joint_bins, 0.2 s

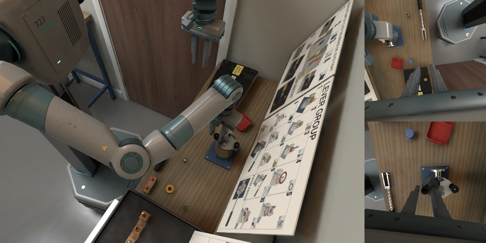R joints 58 8 -58 78 -129 106 168, 654 -11 117, 0 0 -100, 92 -39 0, 32. L joints 113 34 -112 115 104 -75 -27, 535 149 317, 0 0 -100, -98 21 0, 28. Torso joints 847. Base. Camera 661 -497 903, -16 54 -83, 96 29 0

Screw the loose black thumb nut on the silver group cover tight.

128 128 128 128 128 128 128 71 128 128 128 128 128 128 128 55 128 128 128 128
